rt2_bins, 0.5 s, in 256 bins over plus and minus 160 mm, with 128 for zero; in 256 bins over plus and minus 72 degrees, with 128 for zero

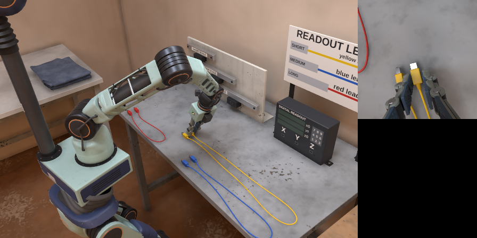R 477 -51 29, 1 44 -90, 97 -22 -10, 20. Base. Camera -382 -889 919, 56 60 -56, 69 -72 -8

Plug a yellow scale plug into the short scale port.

0 126 126 127 126 119 128 255 128 128 128
